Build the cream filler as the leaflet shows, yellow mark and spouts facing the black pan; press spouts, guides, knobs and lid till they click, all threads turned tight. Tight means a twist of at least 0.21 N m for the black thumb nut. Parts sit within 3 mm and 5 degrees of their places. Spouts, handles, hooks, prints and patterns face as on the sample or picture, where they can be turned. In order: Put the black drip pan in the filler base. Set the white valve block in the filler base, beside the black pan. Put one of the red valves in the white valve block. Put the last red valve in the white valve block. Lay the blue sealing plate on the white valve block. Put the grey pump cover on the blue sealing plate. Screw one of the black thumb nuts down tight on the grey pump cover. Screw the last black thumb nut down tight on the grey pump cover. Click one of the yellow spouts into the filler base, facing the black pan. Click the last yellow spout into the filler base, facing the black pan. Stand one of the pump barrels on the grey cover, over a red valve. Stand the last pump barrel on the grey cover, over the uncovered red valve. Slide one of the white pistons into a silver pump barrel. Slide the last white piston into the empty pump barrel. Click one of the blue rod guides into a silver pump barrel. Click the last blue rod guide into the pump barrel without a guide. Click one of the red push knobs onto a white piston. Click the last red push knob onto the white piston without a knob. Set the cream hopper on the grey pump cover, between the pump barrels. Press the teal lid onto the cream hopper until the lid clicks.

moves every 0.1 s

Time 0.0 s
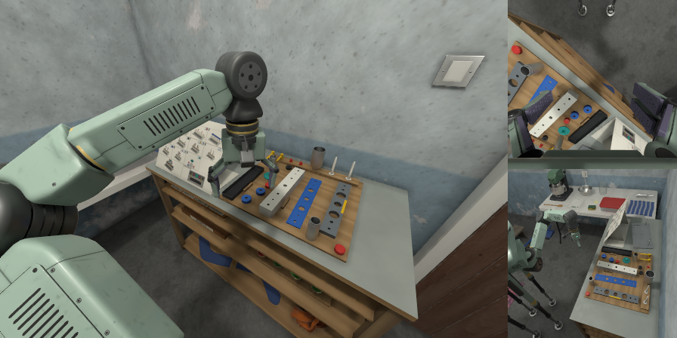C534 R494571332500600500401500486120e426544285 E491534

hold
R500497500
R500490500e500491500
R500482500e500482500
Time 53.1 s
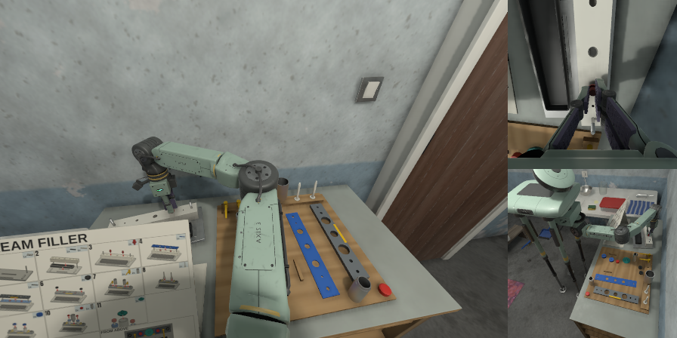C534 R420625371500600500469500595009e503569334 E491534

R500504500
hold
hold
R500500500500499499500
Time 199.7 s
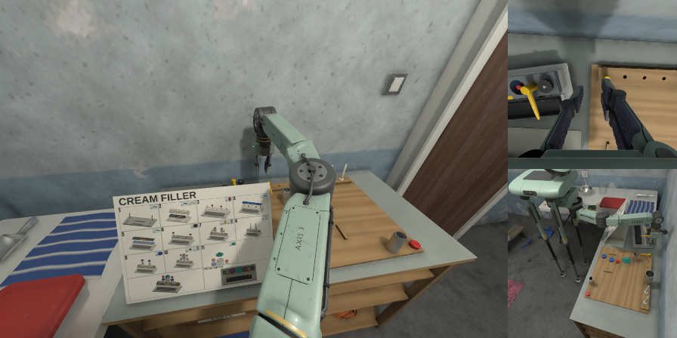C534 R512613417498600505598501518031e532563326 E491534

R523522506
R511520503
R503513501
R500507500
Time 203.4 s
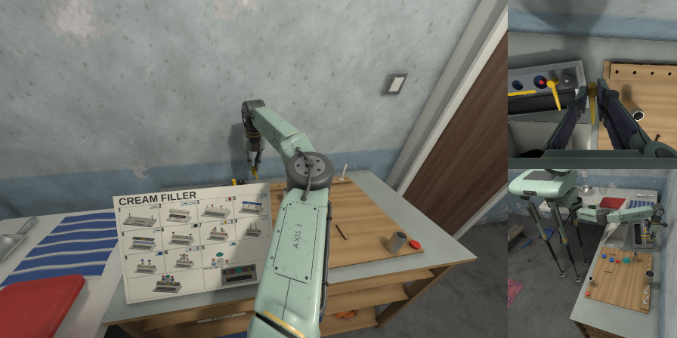C534 R497605412500600504598499520015e529559326 E491534

R448496484498497500500
R449497484499497500500
R448497484499497500500
R448497484499497500500
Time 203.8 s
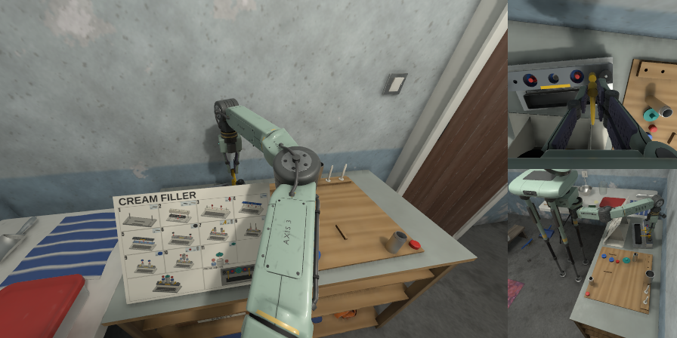C534 R474604405500600503597499524015e523556327 E491534

R448498484499497500500
R449498485498497500500
R449497484498497500500
R448497484499497500500
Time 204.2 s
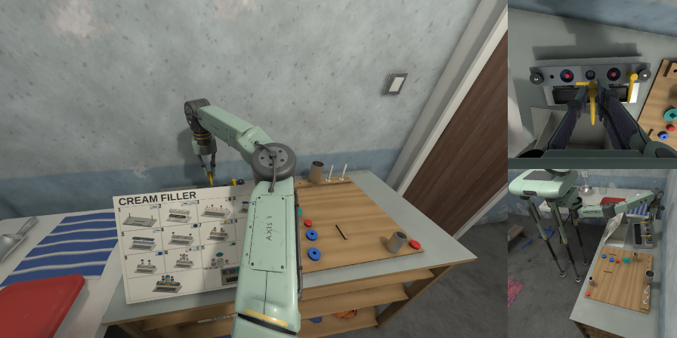C534 R452603398501600500596499528015e511556330 E491534

R450498485499498500500
R451501485499497500500
R457507487499497499500
R469517490
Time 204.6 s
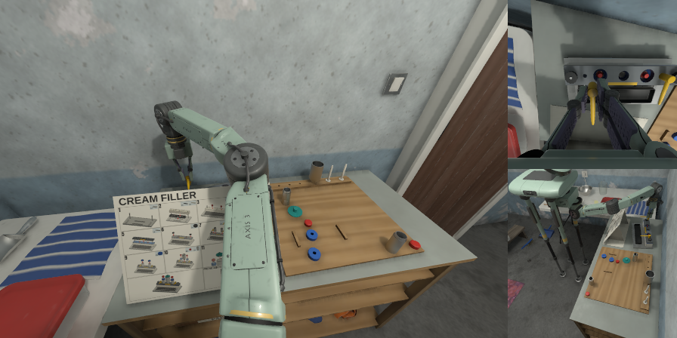C534 R432604392502600499595498532015e496556331 E491534

R483525495
R493524498500500501500
R498515499
R500507500
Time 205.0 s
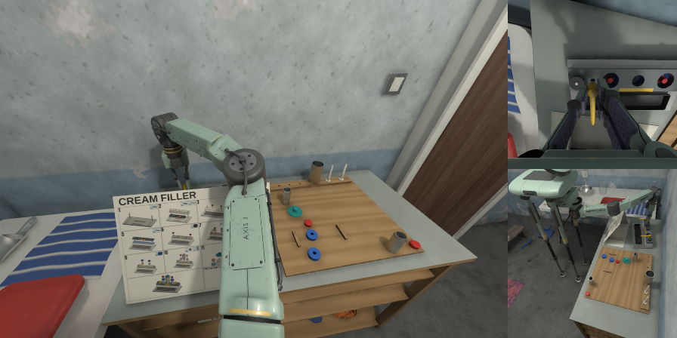C534 R429613391502600499595499532015e495560332 E491534

hold
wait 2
R500500500
R500501500501501499500
R500502501501501498500
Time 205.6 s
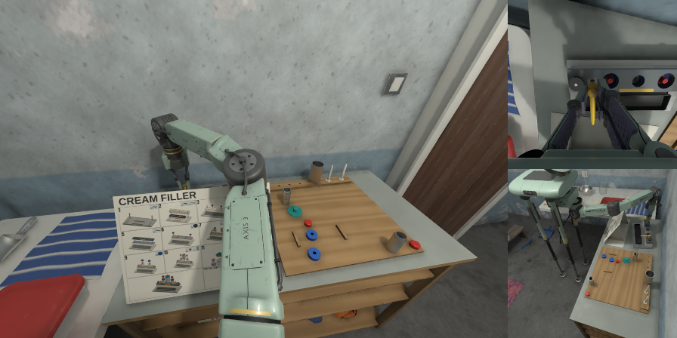C534 R429613392502600500595498531015e495560333 E491534

R500502501501501498500
R500503501
R500504500
R500505500
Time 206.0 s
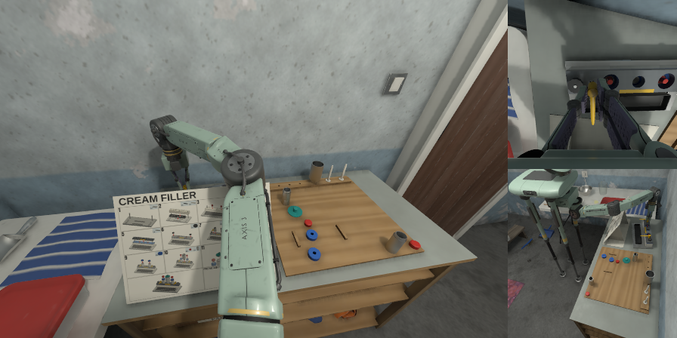C534 R429615392504600500595496531015e494561333 E491534

R500504500
R500504500
R500504500
R500505500
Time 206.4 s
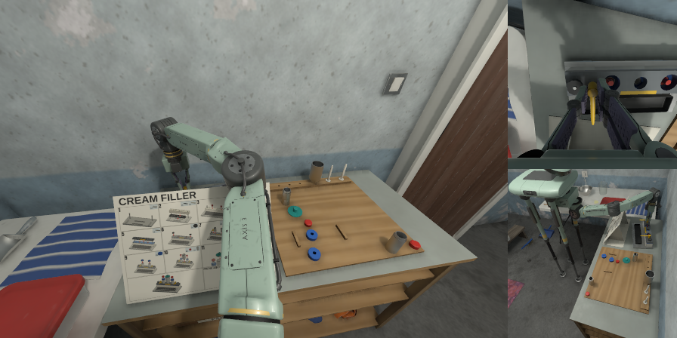C534 R429616392504600500595496531015e495562333 E491534

R500505500
R501506500
R501505500
R501503500
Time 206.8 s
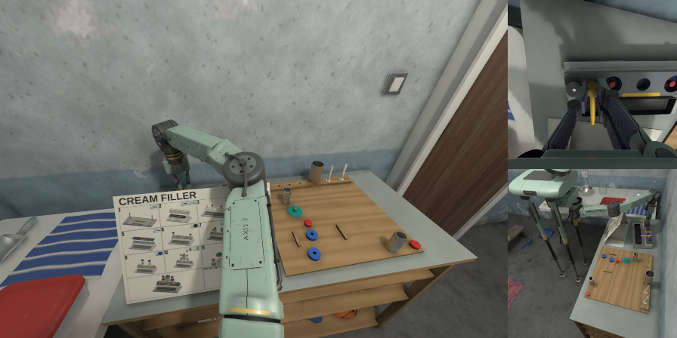C534 R429619392503600500595497531015e495563333 E491534

hold
R500501500
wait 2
R501503500
R501506500
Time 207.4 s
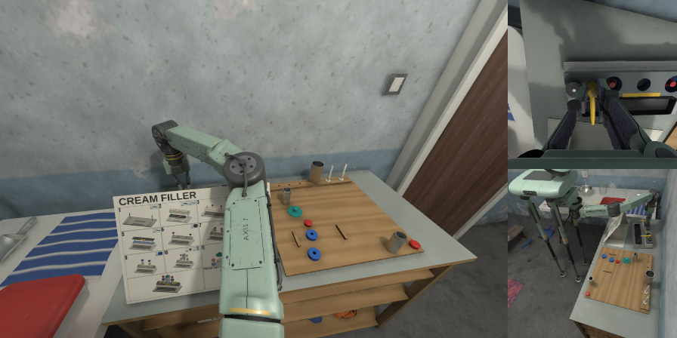C534 R429619392503600500595497531015e495563333 E491534

R501508501
R500511501
R500514501
R500515501
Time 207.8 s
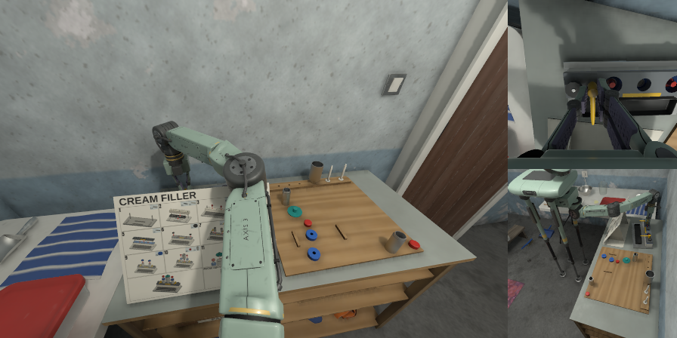C534 R428620392503600501595497531015e495563334 E491534

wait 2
R500511501
R500507501
R500504501
R500501500500500499511
